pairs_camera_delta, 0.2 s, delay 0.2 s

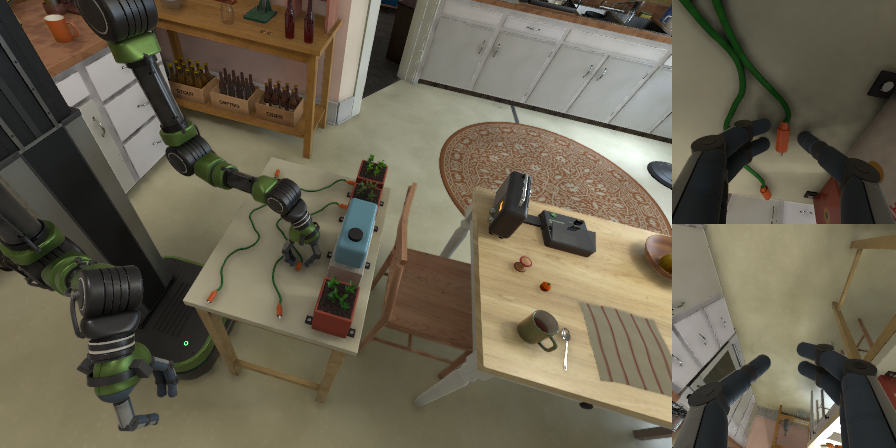R -321 324 576, 19 79 58, 10 -60 80, 29, tips 0 -23 146, 12 22 147, -12 22 147. L -112 115 989, -18 78 60, 98 21 1, 29, tips 0 23 145, 12 -22 147, -12 -22 147. Base. Camera 877, 12 -62 -77

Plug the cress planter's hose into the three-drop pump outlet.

R: position x=+0 y=+0 z=+0 thumb thumb_x=+0 thumb_y=+0 thumb_z=+0 index index_x=+0 index_y=+0 index_z=+0 middle middle_x=+0 middle_y=+0 middle_z=+0 | L: position x=-1 y=+5 z=+6 rotation rx=+0.0 ry=+0.1 rz=-0.1 grip=+1 thumb thumb_x=+0 thumb_y=+0 thumb_z=+0 index index_x=+0 index_y=+0 index_z=+0 middle middle_x=+0 middle_y=+0 middle_z=+0 | base forward=+0 left=+0 turn_left=+0.0
